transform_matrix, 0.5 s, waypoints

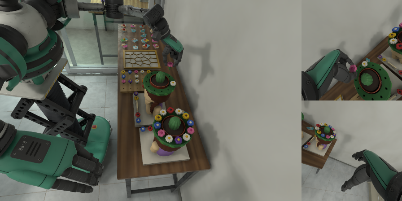R 368 -462 454, 0 0 -100, 100 0 0, 96, tips 15 -12 123, 21 106 124, 4 106 125, -13 107 122, -28 104 102. L 612 45 360, -1 -1 -100, -100 1 1, 12, tips 15 -27 124, 16 -64 125, 6 -45 62, -10 -42 56, -22 -42 51. Base. Camera 510 -557 814, 4 63 -77, 99 6 10
right matrix: 0.000 1.000 0.000 0.368 1.000 0.000 0.000 -0.462 0.000 0.000 -1.000 0.454; gripper: 0.096; thumb: 0.015 -0.012 0.123; index: 0.021 0.106 0.124; middle: 0.004 0.106 0.125; ring: -0.013 0.107 0.122; little: -0.028 0.104 0.102
left matrix: -0.009 -1.000 -0.010 0.612 -1.000 0.009 -0.007 0.045 0.007 0.010 -1.000 0.360; gripper: 0.012; thumb: 0.015 -0.027 0.124; index: 0.016 -0.064 0.125; middle: 0.006 -0.045 0.062; ring: -0.010 -0.042 0.056; little: -0.022 -0.042 0.051
base: 0.000 0.000 0.000

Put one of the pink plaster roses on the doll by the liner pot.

right matrix: 0.000 1.000 -0.001 0.367 1.000 0.000 0.001 -0.461 0.001 -0.001 -1.000 0.454
left matrix: 0.013 -1.000 -0.002 0.621 -1.000 -0.013 -0.007 -0.013 0.007 0.002 -1.000 0.302; gripper: 0.000; thumb: 0.016 -0.040 0.120; index: 0.017 -0.051 0.121; middle: 0.006 -0.045 0.063; little: -0.021 -0.041 0.051
